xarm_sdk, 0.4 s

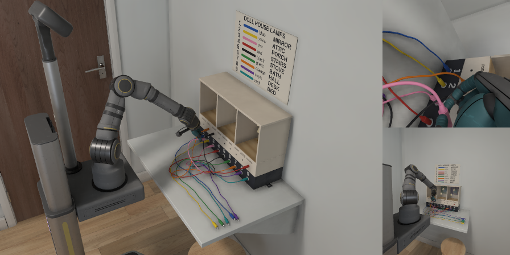R 541 71 128, 37 -30 -88, 39 91 -15, 2, tips 14 28 90, 15 48 92, 6 38 52. Base. Camera -234 -1272 1189, 40 74 -54, 88 -47 0
arm.set_servo_cartesian([541.4, 71.5, 128.1, -170.2, 26.9, 161.2])
arm.set_gripper_position(23)
arm.move_thumb(14.3, 28.2, 90.2)
arm.move_index(15.3, 48.2, 91.6)
arm.move_middle(5.6, 37.9, 51.9)
base.move(0.0, 0.0, 0.0)

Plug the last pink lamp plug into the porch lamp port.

arm.set_servo_cartesian([554.4, 174.5, 132.0, -169.5, 23.8, 177.5])
arm.set_gripper_position(0)
arm.move_thumb(15.4, 35.5, 87.1)
arm.move_index(16.6, 41.3, 87.5)
arm.move_middle(5.6, 37.9, 51.8)
base.move(0.1, 0.0, 0.0)
